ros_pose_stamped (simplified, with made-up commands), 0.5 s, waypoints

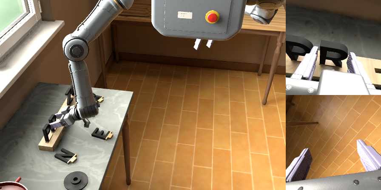R 534 -38 1027, 0 27 -96, 71 -68 -19, 94. L -93 632 890, 0 88 -48, 100 -1 0, 63. Base. Camera -1203 -28 1961, 78 16 -60, 19 -98 -1
right_pose: {position: {x: 0.5341, y: -0.0378, z: 1.0275}, orientation: {x: -0.914, y: -0.382, z: -0.053, w: 0.126}}
right_gripper: {position: 0.0940}
left_pose: {position: {x: -0.0926, y: 0.6317, z: 0.8905}, orientation: {x: -0.610, y: -0.606, z: -0.361, w: 0.361}}
left_gripper: {position: 0.0630}
base: {forward: 0.0000, left: 0.0000, turn_left: 0.000}

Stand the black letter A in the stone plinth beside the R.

right_pose: {position: {x: 0.5340, y: -0.0380, z: 1.0275}, orientation: {x: -0.914, y: -0.382, z: -0.053, w: 0.126}}
left_pose: {position: {x: -0.0916, y: 0.6210, z: 0.8938}, orientation: {x: -0.610, y: -0.606, z: -0.361, w: 0.361}}
left_gripper: {position: 0.0588}
